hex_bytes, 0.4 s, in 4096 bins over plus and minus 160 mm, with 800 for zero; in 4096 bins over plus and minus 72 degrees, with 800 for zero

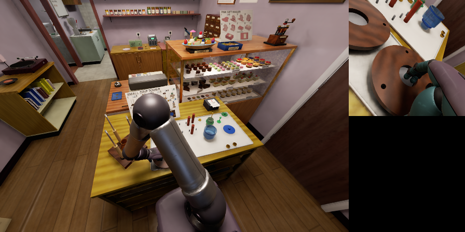R -111 724 355, 4 100 2, 89 -5 46, 74, tips 15 2 125, 24 91 126, 6 92 125, -10 40 66, -21 39 59. Base. Camera 774, 0 70 72, 100 0 0

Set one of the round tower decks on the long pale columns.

7FD7FA857800800800395800800800800800800800800800800800800800800800800800800
